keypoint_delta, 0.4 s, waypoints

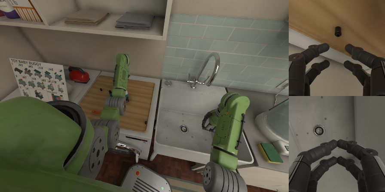R 389 616 265, 0 100 0, -31 0 -95, 0, tips 18 -5 146, 18 8 146, -18 7 146, -18 -6 146. L -179 605 706, -19 89 41, -90 0 -43, 28, tips 18 22 146, 18 -22 147, -18 -22 147, -18 22 147. Base. Camera 683, 1 77 63, 100 -1 0

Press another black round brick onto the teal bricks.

R500500500t500502499i500496499m500497498r500504498 L497543501496501497504501501t500500500i500501500m500500500r500500500 B500500500
